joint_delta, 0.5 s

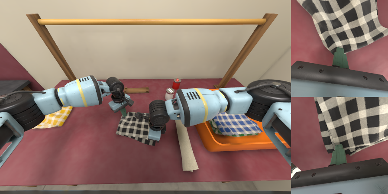R joints 114 21 -107 110 81 -72 13, 408 -40 816, 1 4 -100, 98 -20 0, 0. L joints 106 28 -94 82 -91 80 98, 543 130 818, -10 -9 -99, -69 72 0, 0. Torso joints 405. Base. Head 0 45. Camera 195 0 1313, 71 0 -70, 0 -100 0

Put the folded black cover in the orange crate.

R499507498505496502499500 L499500499498500500499500 B500500500
